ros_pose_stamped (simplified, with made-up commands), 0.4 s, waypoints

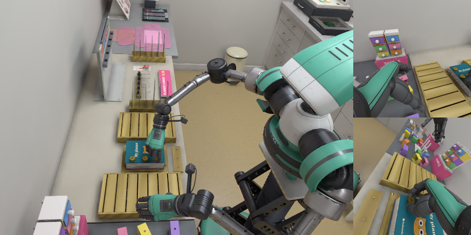R 503 -189 35, 1 4 -100, 36 93 4, 14, tips 14 35 124, 24 63 125, 7 65 125, -10 40 64, -21 39 57. L 547 114 170, 0 -56 -83, -100 0 -1, 96, tips 15 12 123, 21 -106 124, 4 -106 125, -13 -107 122, -28 -104 102. Base. Camera 640 632 1001, -18 -73 -65, -98 16 9
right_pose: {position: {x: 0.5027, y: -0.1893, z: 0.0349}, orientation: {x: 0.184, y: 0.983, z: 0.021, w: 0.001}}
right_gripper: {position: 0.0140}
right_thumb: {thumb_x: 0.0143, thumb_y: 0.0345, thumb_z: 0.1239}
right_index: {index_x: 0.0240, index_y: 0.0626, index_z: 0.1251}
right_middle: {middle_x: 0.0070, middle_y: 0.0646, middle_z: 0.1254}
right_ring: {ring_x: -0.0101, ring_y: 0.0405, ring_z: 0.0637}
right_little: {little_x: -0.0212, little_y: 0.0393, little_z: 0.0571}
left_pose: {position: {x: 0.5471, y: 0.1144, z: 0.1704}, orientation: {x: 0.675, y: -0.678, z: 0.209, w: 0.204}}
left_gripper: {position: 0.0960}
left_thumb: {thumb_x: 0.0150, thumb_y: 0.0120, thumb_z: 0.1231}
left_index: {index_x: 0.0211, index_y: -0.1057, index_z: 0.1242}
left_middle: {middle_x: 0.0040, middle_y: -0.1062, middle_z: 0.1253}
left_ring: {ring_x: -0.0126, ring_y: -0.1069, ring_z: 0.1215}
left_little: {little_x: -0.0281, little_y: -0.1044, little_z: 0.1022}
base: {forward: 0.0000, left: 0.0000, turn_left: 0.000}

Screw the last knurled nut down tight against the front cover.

right_pose: {position: {x: 0.5018, y: -0.1884, z: 0.0336}, orientation: {x: 0.301, y: 0.953, z: 0.020, w: 0.003}}
right_gripper: {position: 0.0000}
right_thumb: {thumb_x: 0.0202, thumb_y: 0.0710, thumb_z: 0.1052}
right_index: {index_x: 0.0205, index_y: 0.0421, index_z: 0.1171}
right_middle: {middle_x: 0.0055, middle_y: 0.0443, middle_z: 0.1157}
right_ring: {ring_x: -0.0100, ring_y: 0.0404, ring_z: 0.0591}
right_little: {little_x: -0.0208, little_y: 0.0397, little_z: 0.0540}
left_pose: {position: {x: 0.5472, y: 0.1142, z: 0.1705}, orientation: {x: 0.675, y: -0.678, z: 0.209, w: 0.204}}
base: {forward: 0.0000, left: -0.0001, turn_left: 0.000}
